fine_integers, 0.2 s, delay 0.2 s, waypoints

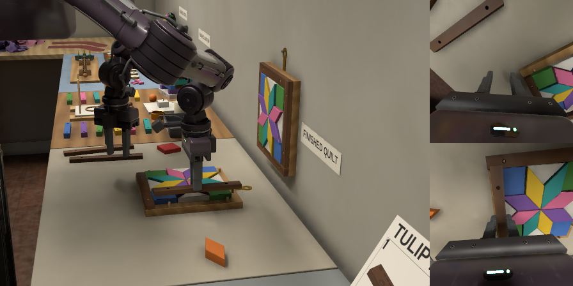R 391 -98 67, 0 0 -100, -1 100 0, 21. L 226 149 72, 0 0 -100, 82 -58 0, 38. Base. Camera 151 -1359 600, 21 92 -32, 98 -22 1
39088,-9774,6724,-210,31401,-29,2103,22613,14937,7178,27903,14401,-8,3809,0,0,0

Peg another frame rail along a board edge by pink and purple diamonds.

39107,-9772,6751,-328,31402,1,1361,20869,23410,7203,29728,10099,-43,3809,-22,-2,1
